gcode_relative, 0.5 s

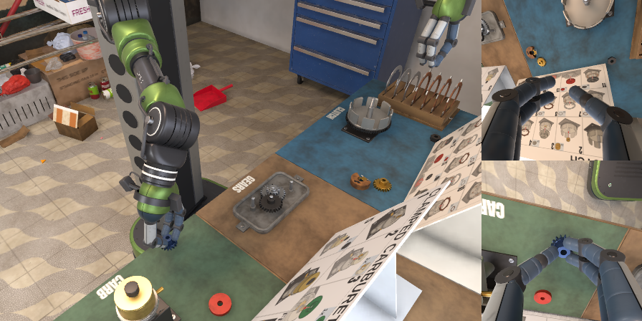R 315 -445 54, 0 0 -100, -13 99 0, 7, tips 0 -13 144, 12 11 146, -12 11 147. L 636 155 263, 1 -29 -96, 45 86 -26, 18, tips 0 18 145, 12 -17 146, -12 -17 146. Base. Camera 686 -754 656, -40 64 -66, 85 53 -1

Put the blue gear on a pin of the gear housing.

T1 G91 G1 X43.3 Y85.0 Z31.1 A0.6 B-0.1 C23.5 S0.0
T2 G91 G1 X0.0 Y0.0 Z0.0 A0.0 B0.0 C0.0 S18.0
